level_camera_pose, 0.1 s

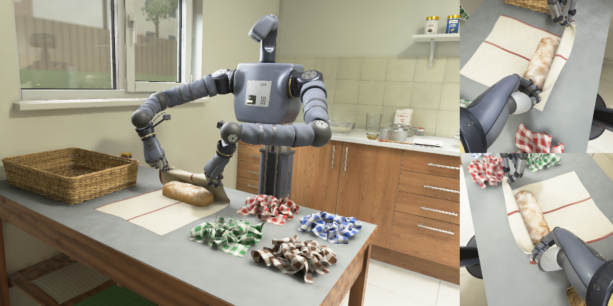R -244 362 1396, 35 79 51, 22 46 -86, 0, tips 15 47 121, 17 58 125, 3 53 123, -10 43 56, -22 41 51. L -16 365 1235, 35 79 51, 88 -46 10, 0, tips 18 -57 121, 24 -69 125, 4 -57 123, -10 -43 56, -22 -41 51. Base. Camera 463, 1 21 98, 100 -4 0
R439590599535579551522546414000t500500500i500500500m500500500r500500500l500500500 L496591559535579551588454510000t500500500i500500500m500500500r500500500l500500500 B500500500

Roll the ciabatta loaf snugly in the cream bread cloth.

R435593594539572557525552418000t505527483i502481492m502486492l500500501 L492594553540572557585448505000t502474483i498516495m501511494l501500500
